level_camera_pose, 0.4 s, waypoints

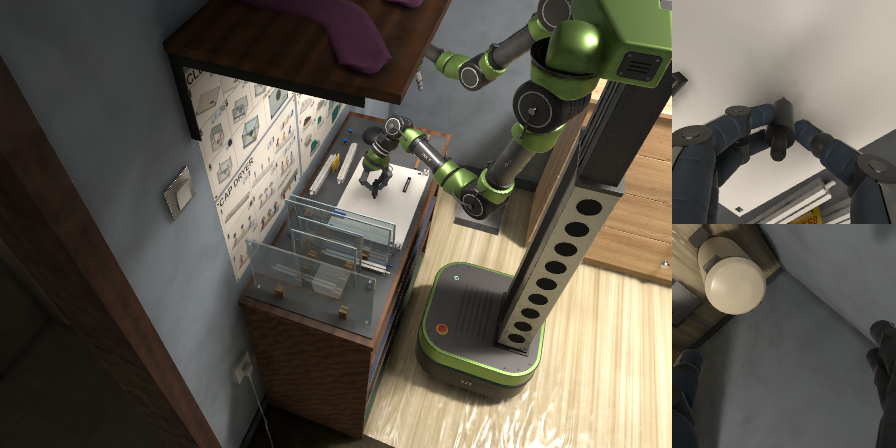R 291 1187 1803, 3 84 54, -62 -41 67, 126, tips 0 -75 146, 12 74 147, -12 74 147. L 125 1218 1201, 2 100 1, -92 2 -40, 13, tips 0 15 145, 12 -15 146, -12 -15 146. Base. Camera 2105, 0 76 65, 100 0 0
R573797701503584554438459567126t500500500i500500500m500500500 L531805550502600501408502460013t500500500i500500500m500500500 B500500500

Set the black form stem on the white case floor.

L531807550502600501408502460000t500492497i500506498m500507498
